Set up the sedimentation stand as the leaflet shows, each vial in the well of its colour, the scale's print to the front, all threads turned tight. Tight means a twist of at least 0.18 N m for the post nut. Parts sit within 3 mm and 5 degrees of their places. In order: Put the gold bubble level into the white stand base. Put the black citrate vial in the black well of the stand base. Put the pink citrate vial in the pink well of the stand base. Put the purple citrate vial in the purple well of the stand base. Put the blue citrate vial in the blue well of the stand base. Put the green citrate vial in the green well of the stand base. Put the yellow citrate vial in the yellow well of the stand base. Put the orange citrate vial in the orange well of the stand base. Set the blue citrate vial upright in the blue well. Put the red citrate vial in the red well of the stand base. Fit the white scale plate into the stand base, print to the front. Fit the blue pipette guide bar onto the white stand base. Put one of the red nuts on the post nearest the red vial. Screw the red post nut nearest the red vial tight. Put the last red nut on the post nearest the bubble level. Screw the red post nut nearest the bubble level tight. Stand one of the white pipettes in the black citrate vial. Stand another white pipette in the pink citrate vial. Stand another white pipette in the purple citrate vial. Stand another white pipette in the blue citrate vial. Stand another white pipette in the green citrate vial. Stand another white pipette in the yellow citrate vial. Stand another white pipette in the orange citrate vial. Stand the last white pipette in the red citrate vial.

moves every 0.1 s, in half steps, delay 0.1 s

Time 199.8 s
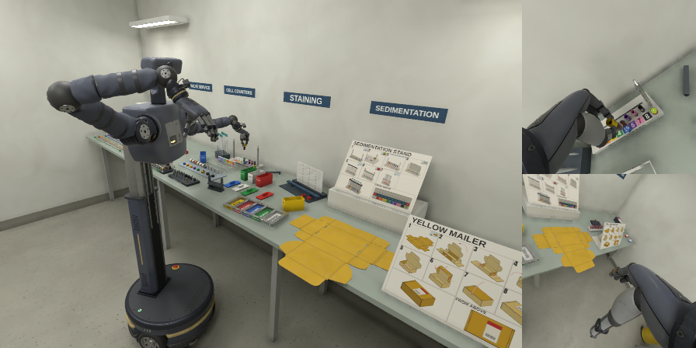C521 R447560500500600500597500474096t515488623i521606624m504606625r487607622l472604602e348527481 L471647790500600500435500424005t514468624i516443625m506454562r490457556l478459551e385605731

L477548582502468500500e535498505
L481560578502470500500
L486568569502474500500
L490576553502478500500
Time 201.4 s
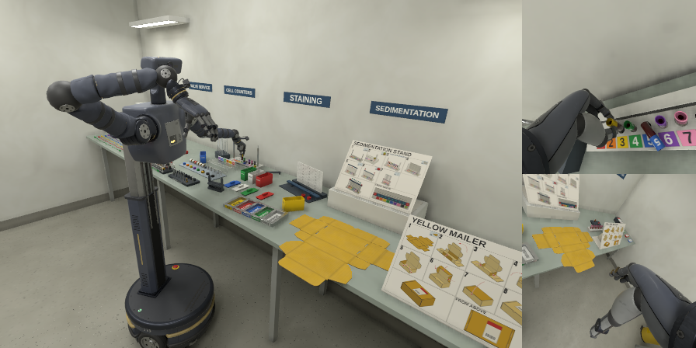C521 R447561500500600500597500474096t515488623i521606624m504606625r487607622l472604602e348527481 L466674811500600500460500409005t515468624i516443625m506454562r490457556l478459551e403608730

L509472507498500496500
L513470513495500492500
R500500500 L501478506493500491500
L484494495493500491500
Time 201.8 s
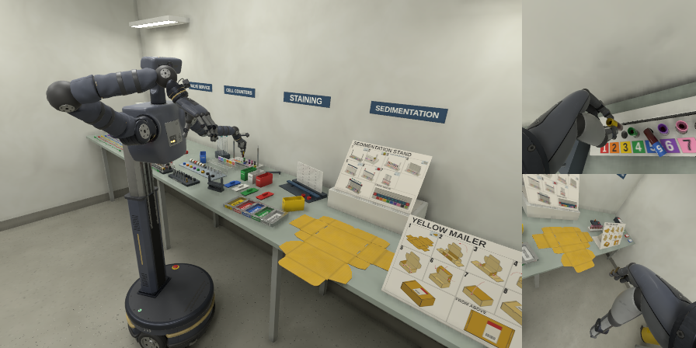C521 R447561500500600500597500474096t515488623i521606624m504606625r487607622l472604602e348527481 L468668813505600497460499409005t515468624i516443625m506454562r490457556l478459551e404606731

L479514492495500492500
L487528493497500494500
L496522496
L500512500
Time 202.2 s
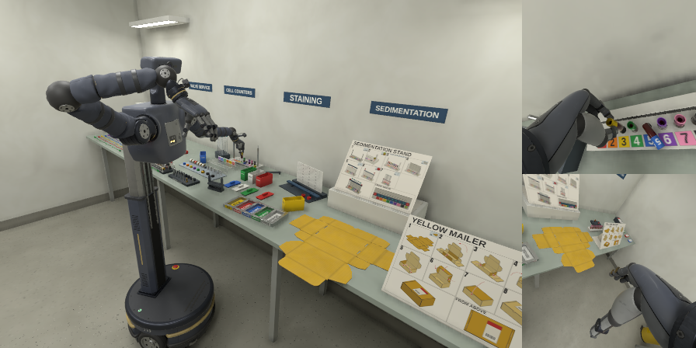C521 R447560500500600500597500474096t515488623i521606624m504606625r487607622l472604602e348527481 L465672811509599495459499409005t515468624i516443625m506454562r490457556l478459551e401609730

hold
hold
hold
hold
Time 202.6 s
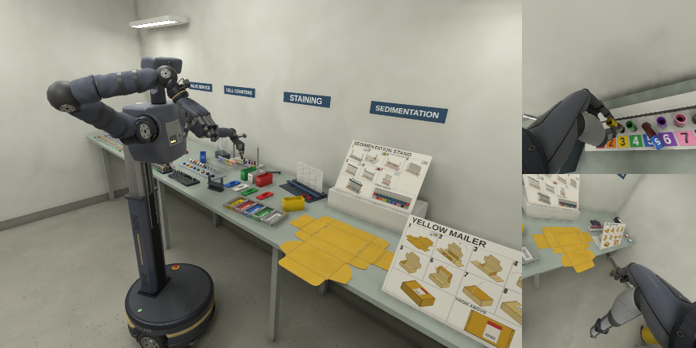C521 R447560500500600500597500474096t515488623i521606624m504606625r487607622l472604602e348527481 L465673811509599495459499409005t515468624i516443625m506454562r490457556l478459551e401609730

hold
hold
L500506498500498502500
L498514498
L498520498498500502500
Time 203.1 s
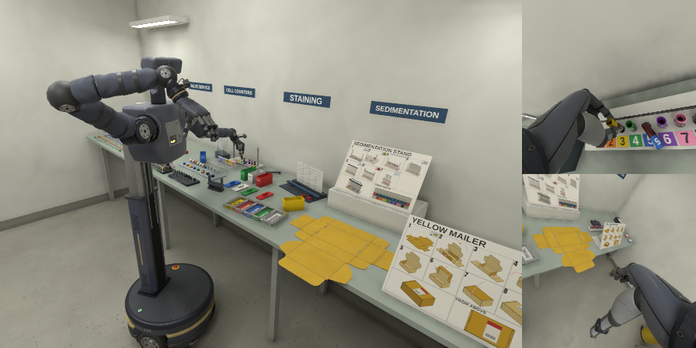C521 R447561500500600500597500474096t515488623i521606624m504606625r487607622l472604602e348527481 L465674811508600495460499408005t515468624i516443625m506454562r490457556l478459551e402609730

L498524498
L500522500
L500520500
L500514498t503489497
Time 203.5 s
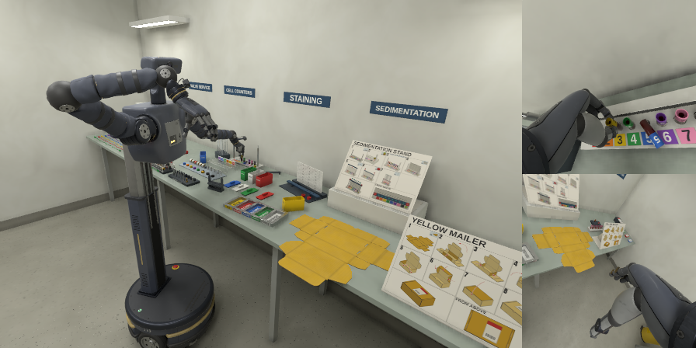C521 R447561500500600500597500474096t515488623i521606624m504606625r487607622l472604602e348527481 L465677811508600495460498408005t514468624i516443625m506454562r490457556l478459551e405610729

L498514498
hold
hold
L498502500500500500500
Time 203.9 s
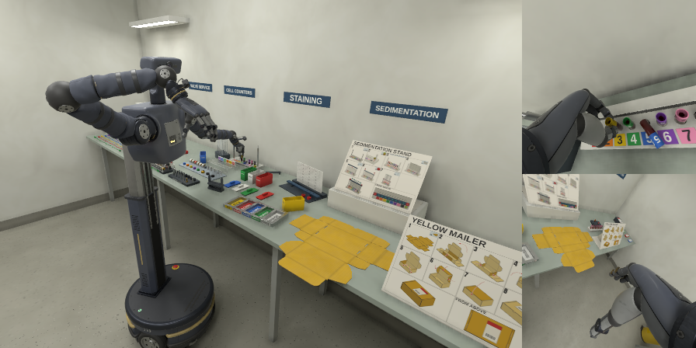C521 R447561500500600500597500474096t515488623i521606624m504606625r487607622l472604602e348527481 L464678811508600495460498408005t515468624i516442625m506454562r490457556l478459551e405610729

L498490498500500498500
L500480500
L500472500500500496500
L500478500
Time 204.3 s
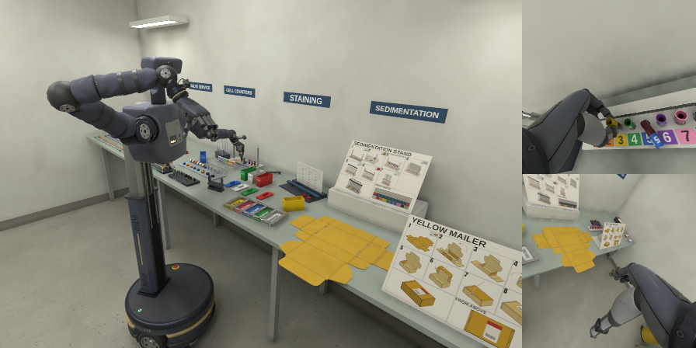C521 R447560501500600500597500474096t515488623i521606624m504606625r487607622l472604602e348527481 L465674811509599495460499408005t516468624i516443625m506454562r490457556l478459551e401610730

L498490498
hold
hold
hold
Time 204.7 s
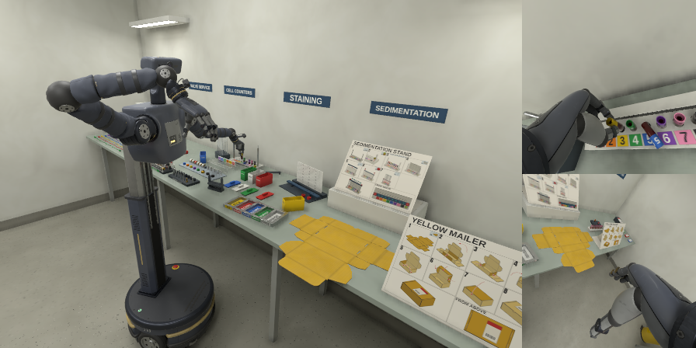C521 R447561500500600500597500474096t515488623i521606624m504606625r487607622l472604602e348527481 L464673811510599495460499408005t516468624i516443625m506454562r490457556l478459551e400609730

hold
L500500500
hold
hold
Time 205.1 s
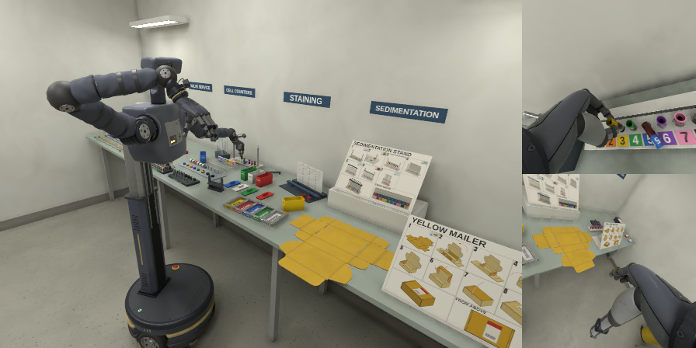C521 R447561500500600500597500474096t515488623i521606624m504606625r487607622l472604602e348527481 L464673811510599495460499408005t516468624i516443625m506454562r490457556l478459551e401609730

hold
L500506500500500502500t500489497
L498514500500500504500
L498518500
L500520500
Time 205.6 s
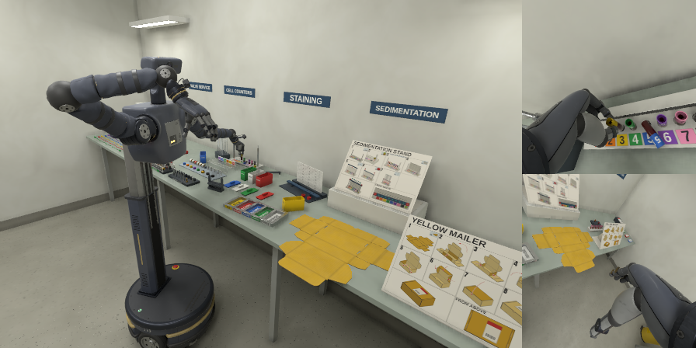C521 R447560500500600500597500474096t515488623i521606624m504606625r487607622l472604602e348527481 L464675811508600495460498408005t515468624i516443625m506454562r490457556l478459551e402610730

L500522500
L500518500
L500514500
L498512498
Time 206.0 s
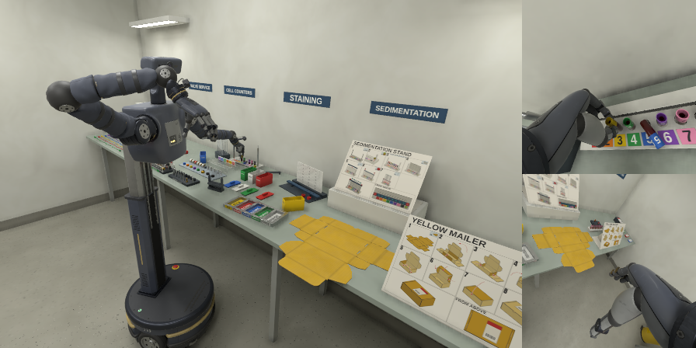C521 R447561500500600500597500474096t515488623i521606624m504606625r487607622l472604602e348527481 L464678811508600495460499408005t515468624i516442625m506454562r490457556l478459551e405610729

hold
hold
L498500498498500500500
L498488498498500498500
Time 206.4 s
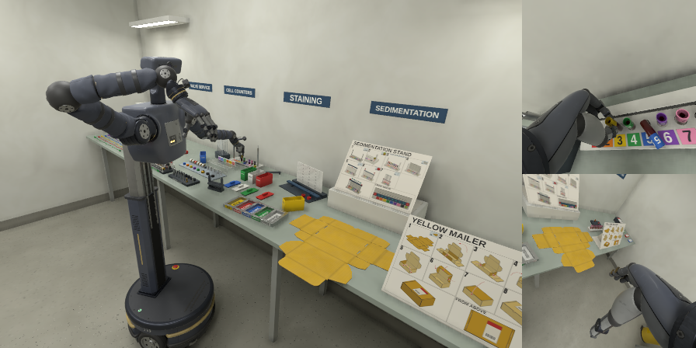C521 R447561500500600500597500474096t515488623i521606624m504606625r487607622l472604602e348527481 L464677811508600495460499409005t515468624i516442625m506454562r490457556l478459551e404610729

L498480500498500496500
L500474500500500496500e479490508
L500480498500500496500
L500488498
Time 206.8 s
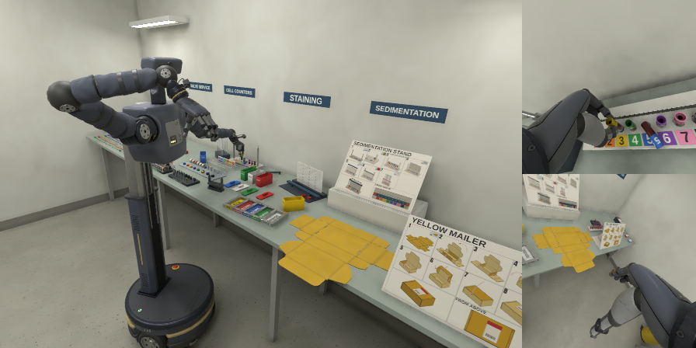C521 R447561500500600500597500474096t515488623i521606624m504606625r487607622l472604602e348527481 L464673811511599494460499409005t515468624i516442625m506454562r490457556l478459551e400609730

hold
hold
hold
hold
